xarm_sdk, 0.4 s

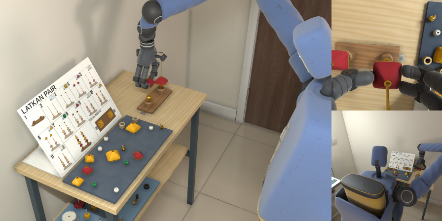R 790 -216 894, 0 0 -100, -1 100 0, 41, tips 0 -32 159, 15 32 160, -15 31 161. Base. Camera -3 1176 1945, 36 -71 -60, -89 -46 1
arm.set_servo_cartesian([789.8, -215.6, 893.7, 179.7, -0.2, -179.3])
arm.set_gripper_position(230)
arm.move_thumb(0.0, -32.3, 159.1)
arm.move_index(15.2, 31.6, 160.4)
arm.move_middle(-15.2, 31.4, 160.6)
base.move(0.0, 0.0, 0.0)

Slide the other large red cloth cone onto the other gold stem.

arm.set_servo_cartesian([789.4, -215.5, 892.6, 179.8, 0.1, -179.2])
arm.set_gripper_position(270)
arm.move_thumb(0.0, -36.5, 159.3)
arm.move_index(15.2, 35.6, 161.4)
arm.move_middle(-15.2, 35.4, 160.6)
